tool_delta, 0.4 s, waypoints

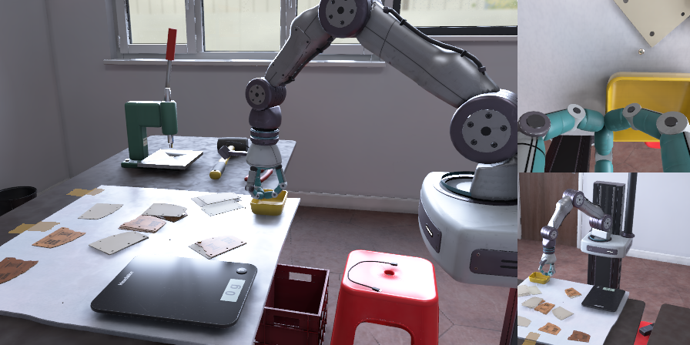R 7 343 904, -3 100 2, 64 0 77, 3, tips 0 -7 111, 7 4 111, -8 5 110. Camera 389, 0 30 95, 100 0 0

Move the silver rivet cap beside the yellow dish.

R498504503499497500497t500504498i496497497m505496497
